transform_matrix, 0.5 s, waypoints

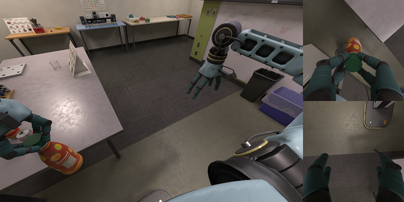R 374 -415 1114, 0 0 -100, 0 100 0, 112, tips 19 -66 131, 19 66 131, -19 66 131, -19 -66 131. L 376 186 1147, -1 0 -100, 74 -67 -1, 16, tips 18 16 130, 19 -16 130, -19 -13 130, -19 12 130. Base. Camera 127 -37 1425, 64 -31 -71, -43 -90 0
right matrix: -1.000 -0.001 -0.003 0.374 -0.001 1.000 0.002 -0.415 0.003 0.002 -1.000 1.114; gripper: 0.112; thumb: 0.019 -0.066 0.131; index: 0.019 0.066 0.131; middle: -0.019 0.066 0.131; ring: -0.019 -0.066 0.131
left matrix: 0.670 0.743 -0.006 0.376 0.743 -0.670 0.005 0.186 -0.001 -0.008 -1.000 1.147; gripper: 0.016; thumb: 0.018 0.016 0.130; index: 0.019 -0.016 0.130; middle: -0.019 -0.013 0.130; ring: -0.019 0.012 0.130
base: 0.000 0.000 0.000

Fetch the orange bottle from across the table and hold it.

right matrix: -1.000 -0.001 -0.002 0.373 -0.001 1.000 0.001 -0.414 0.002 0.001 -1.000 1.115
left matrix: 0.670 0.743 -0.005 0.375 0.743 -0.670 0.005 0.186 0.000 -0.007 -1.000 1.149; gripper: 0.000; thumb: 0.017 -0.009 0.116; index: 0.023 0.021 0.103; middle: -0.014 0.015 0.114; ring: -0.014 -0.016 0.114
base: 0.000 0.012 -0.004
